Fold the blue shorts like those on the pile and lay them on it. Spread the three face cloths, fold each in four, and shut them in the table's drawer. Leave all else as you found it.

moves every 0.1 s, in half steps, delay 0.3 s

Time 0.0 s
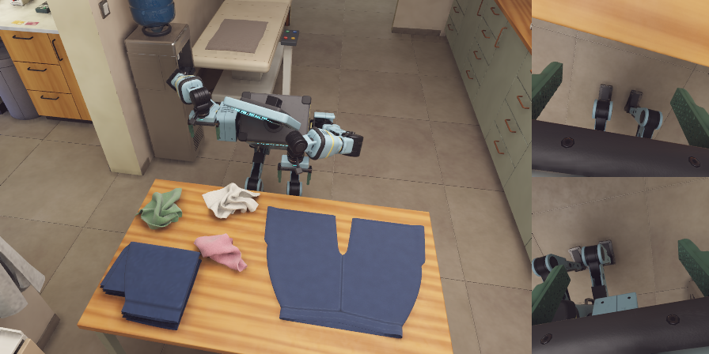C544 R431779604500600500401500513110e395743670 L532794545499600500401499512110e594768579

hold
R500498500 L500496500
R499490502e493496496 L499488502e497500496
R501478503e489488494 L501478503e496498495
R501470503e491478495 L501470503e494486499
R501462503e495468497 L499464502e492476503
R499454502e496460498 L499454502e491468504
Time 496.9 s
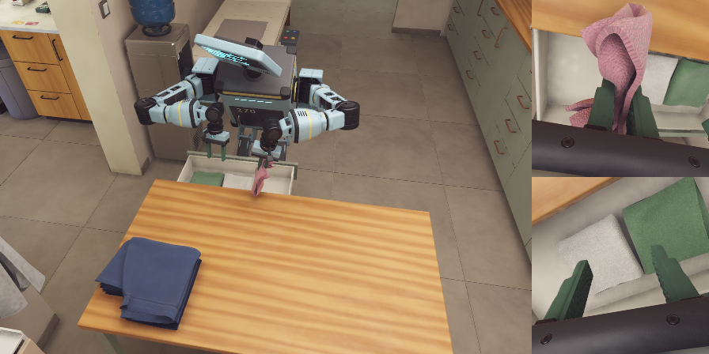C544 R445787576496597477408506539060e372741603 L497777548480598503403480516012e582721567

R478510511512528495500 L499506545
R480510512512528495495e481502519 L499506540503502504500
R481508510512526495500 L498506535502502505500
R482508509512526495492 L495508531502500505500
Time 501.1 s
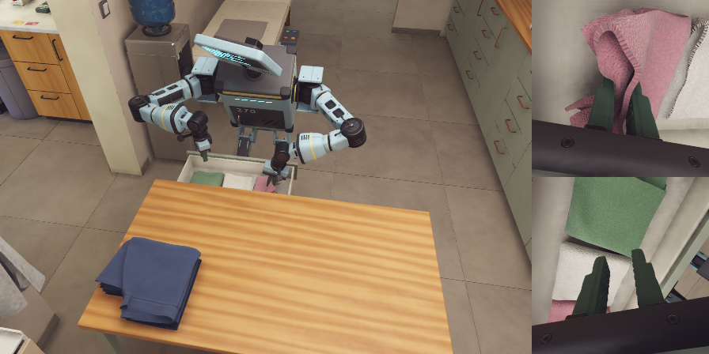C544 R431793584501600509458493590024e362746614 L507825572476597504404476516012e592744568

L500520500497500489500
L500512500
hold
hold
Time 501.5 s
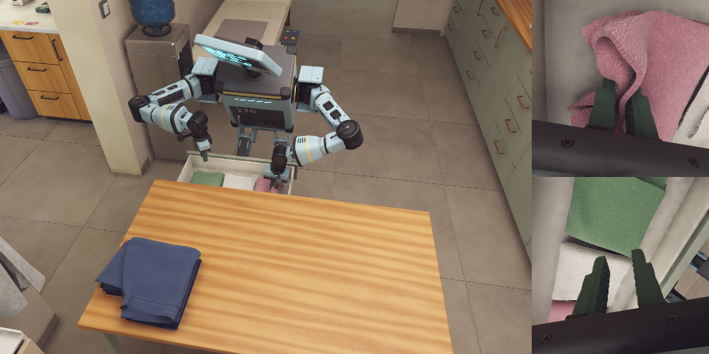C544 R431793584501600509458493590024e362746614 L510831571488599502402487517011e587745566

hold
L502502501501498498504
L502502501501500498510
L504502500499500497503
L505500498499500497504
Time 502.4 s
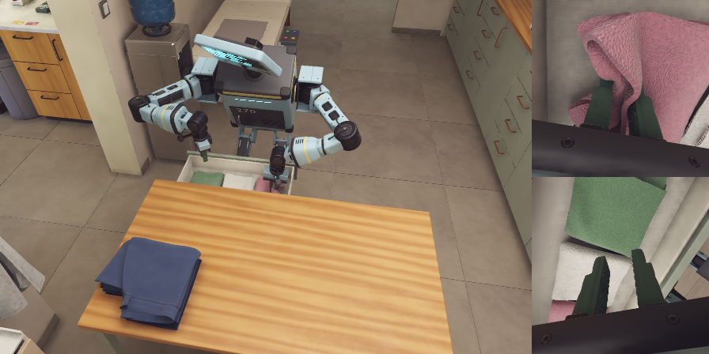C544 R431793584501600509458493590024e362746614 L511832571490600502402490516016e586746566

L509498500500500496500
L509498500499500493511
L510496498499500493500
L510494498499500493504
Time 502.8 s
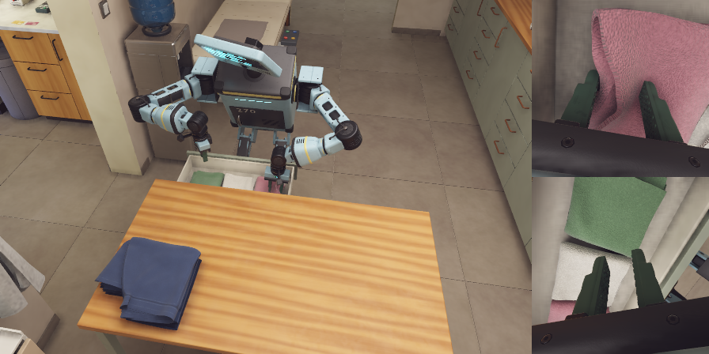C544 R431793584501600509458493590024e362746614 L513832571492600501402492517044e587745566

L508494497499500493500
L505496498498500495500
L503498499
hold
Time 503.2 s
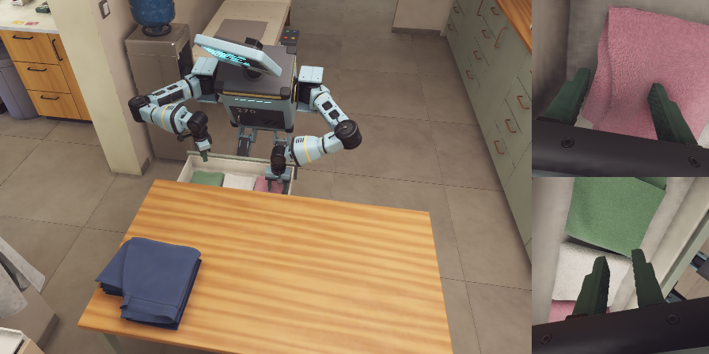C544 R431793584501600509458493590024e362746614 L514831571497600501401497517060e586744566

hold
L503498499500500496500
L505496498499500493500
L505490498498500490500
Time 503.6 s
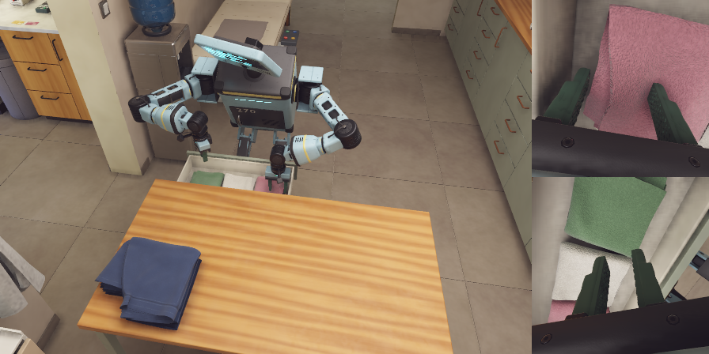C544 R431793584501600509458493590024e362746614 L515831571500600500401500517059e585743565

L505480498497500487500
L503464499
L502454501
L502452501e509468505
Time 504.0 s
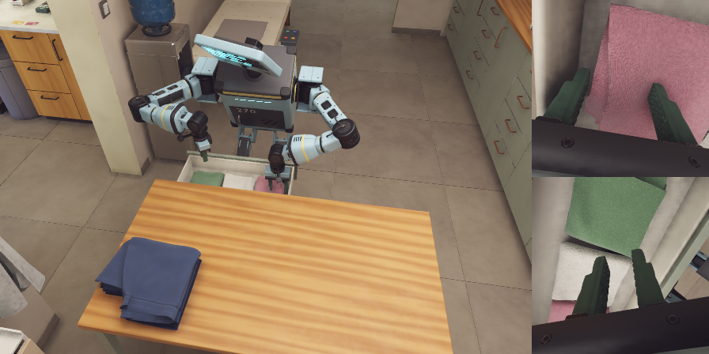C544 R431793584501600509458493590024e362746614 L516830570504600500401504517059e584742565

L499450502501500503500e512468506
L499450502502500505500e513470509
L501454503
L501452503502500505500
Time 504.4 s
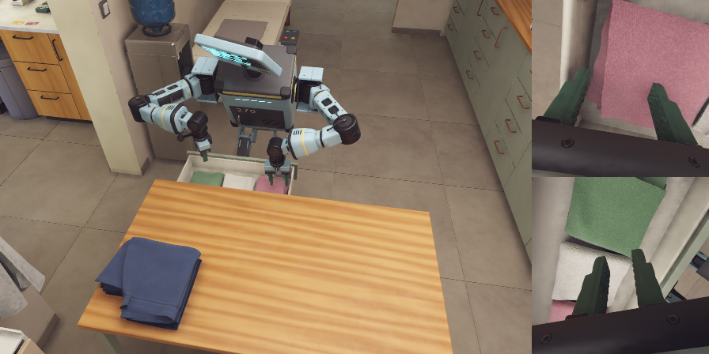C544 R431793584501600508458493590024e362745614 L517819570508600498402508517059e584737565

L501454503502500505510
L502456505504500505500
L502456510509500505512
L501458516510500507500
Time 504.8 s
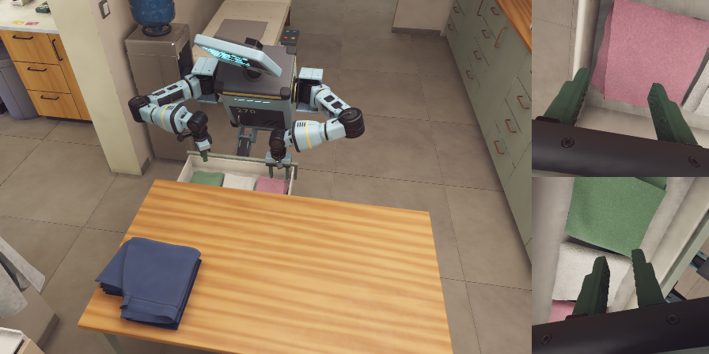C544 R431793584501600509458493590024e362746614 L517808571504600500401504517061e588731567

L502460521510500507510
L504460527510500507500e521484515
L505460530508500506510e523482516
L508462533509500505500e523484516
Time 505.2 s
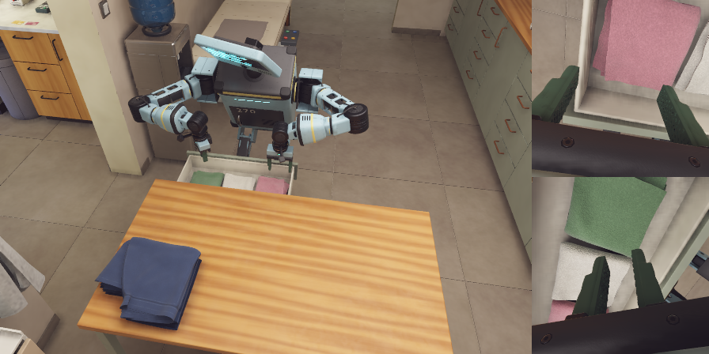C544 R431793584501600509458493590024e362746614 L517800573500600504401499517080e592727570

L507464535511500506505
L505470530509500505500
L504480522507500504500
L503490513
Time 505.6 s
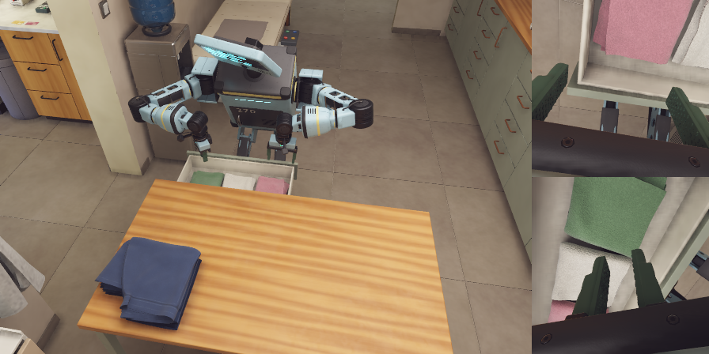C544 R431793584501600509458493590024e362746614 L519790580494599512402493516105e597724573

hold
L499500502
hold
B499500500
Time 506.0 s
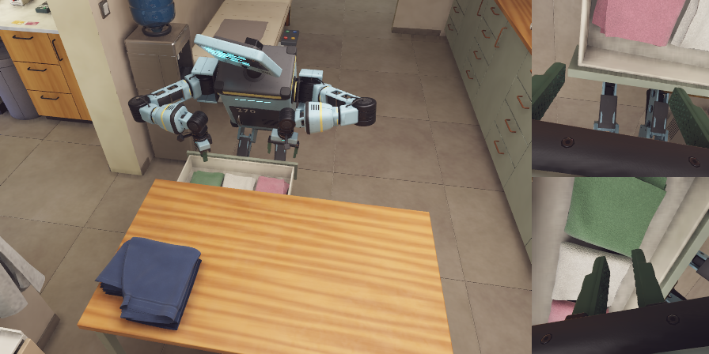C544 R431793584501600509458493590024e362746614 L519786584492598516402490516105e600723576

B490500501
B476500501
R499496506500500500500 B464500502
R500496509 B461500502
B470500502
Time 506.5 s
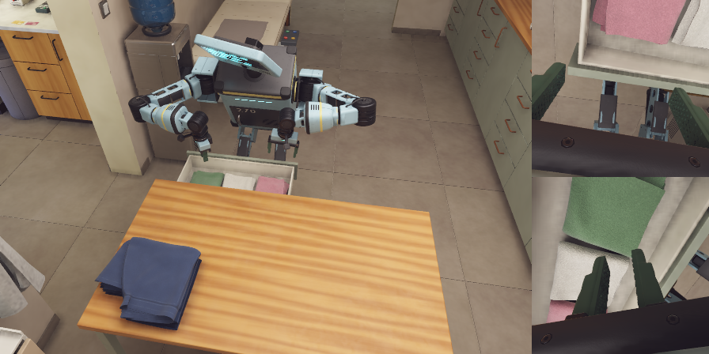C544 R432794586501600509458492590024e363746616 L520787586492598516402490516105e600723577

B487500501
hold
hold
hold
